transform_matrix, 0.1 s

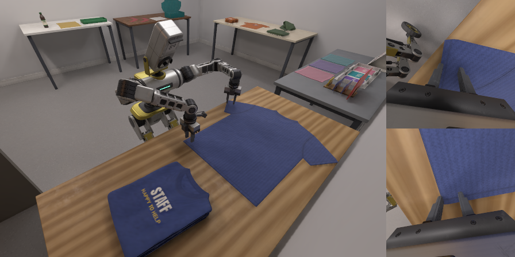R 418 -63 832, 0 0 -100, 100 -1 0, 36. L 324 406 831, 0 -1 -100, 87 50 0, 36. Base. Camera 972 -550 1540, -56 51 -65, 66 75 2
right matrix: 0.014 1.000 -0.001 0.418 1.000 -0.014 -0.003 -0.063 -0.003 -0.001 -1.000 0.832; gripper: 0.036
left matrix: -0.501 0.866 0.000 0.324 0.866 0.501 -0.006 0.406 -0.005 -0.003 -1.000 0.831; gripper: 0.036
base: 0.000 0.000 0.000

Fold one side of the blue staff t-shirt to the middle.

right matrix: 0.014 1.000 -0.002 0.419 1.000 -0.014 -0.004 -0.063 -0.004 -0.002 -1.000 0.825
left matrix: -0.501 0.866 0.000 0.325 0.866 0.501 -0.006 0.407 -0.005 -0.003 -1.000 0.824
